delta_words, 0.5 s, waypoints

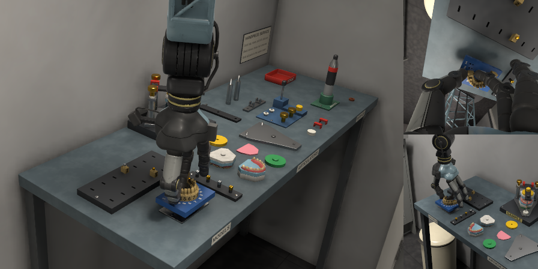R 1 531 810, 0 100 0, 25 0 97, 14, tips 0 -19 175, 30 94 176, 0 19 177, -30 95 176. Camera 589, 4 45 89, 100 -9 0

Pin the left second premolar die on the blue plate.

R up 17 open 7t500495500i500500500m500502500r500501499
